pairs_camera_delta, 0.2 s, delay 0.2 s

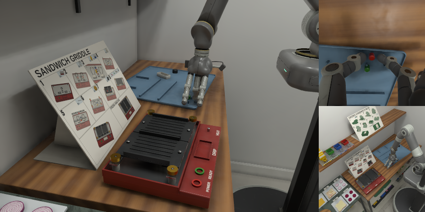R 165 -44 1080, -4 93 38, -31 35 -89, 25, tips 0 -26 176, 30 124 157, 0 23 178, -30 125 157. Base. Camera 1301, 3 -91 -42

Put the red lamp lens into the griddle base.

position x=+0 y=+0 z=+0 rotation rx=+0.0 ry=-0.1 rz=+0.1 grip=-9 thumb thumb_x=+0 thumb_y=+4 thumb_z=+0 index index_x=+0 index_y=+0 index_z=+0 middle middle_x=+0 middle_y=-5 middle_z=+0 ring ring_x=+0 ring_y=+0 ring_z=+0
